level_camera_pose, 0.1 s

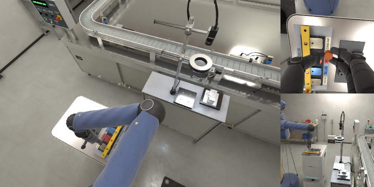R -394 1063 233, 0 100 1, -91 -1 42, 11, tips 0 -18 175, 15 17 178, -15 15 177. Base. Camera 1111, -6 86 50, 100 7 0
R401766308500600501409499542011t500500500i500500500m500500500 B500500500

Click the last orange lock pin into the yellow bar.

R407766299500600500409500542000t500514495i500486495m500490496
